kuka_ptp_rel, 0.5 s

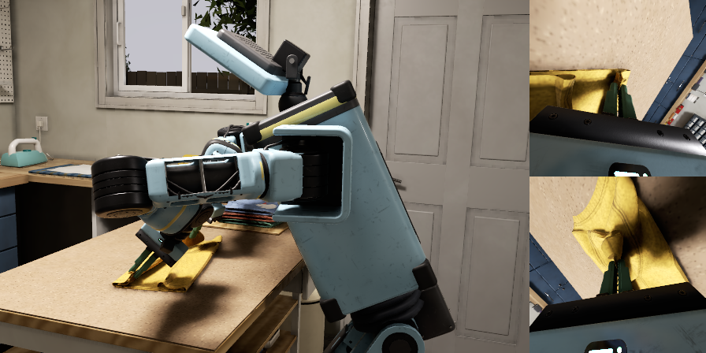R joints 116 36 -102 136 59 -97 34, 405 -158 899, 41 -17 -90, -83 35 -44, 4. L joints 115 34 -113 134 34 -88 21, 450 128 877, 65 2 -76, 76 2 65, 4. Torso joints 412. Base. Camera -34 1278 1291, 16 -98 -15, -99 -17 3

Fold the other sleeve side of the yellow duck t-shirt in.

R: PTP_REL {A1 -3.16, A2 -2.87, A3 -2.21, A4 -0.66, A5 -4.05, A6 -3.41, A7 7.78}
R: GRIP(6.3)
L: PTP_REL {A1 -1.96, A2 -0.62, A3 -2.22, A4 0.88, A5 -6.75, A6 -2.24, A7 2.58}
L: GRIP(6.5)
